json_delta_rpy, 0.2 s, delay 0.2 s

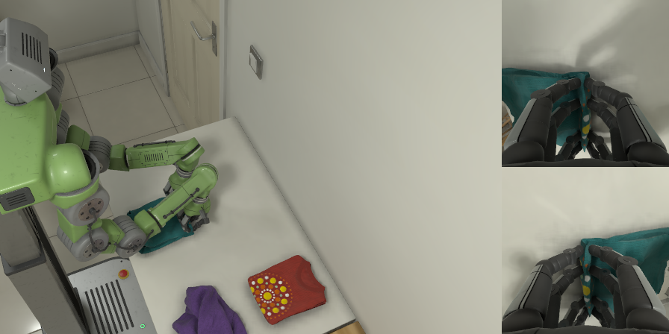R 396 -75 20, -24 0 -97, -97 0 24, 4, tips 18 -9 148, 18 12 147, -18 13 147, -18 -10 148. L 392 40 19, -24 0 -97, 97 0 -24, 3, tips 19 5 147, 18 -13 146, -18 -13 147, -18 9 147. Base. Camera 91 -1032 1658, 29 53 -79, 90 -43 5

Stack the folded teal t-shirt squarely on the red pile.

{"right": {"position": {"x": -1.0, "y": -0.2, "z": 2.8}, "grip": 0.00}, "left": {"position": {"x": -0.4, "y": -0.6, "z": 2.2}, "grip": 0.00}}
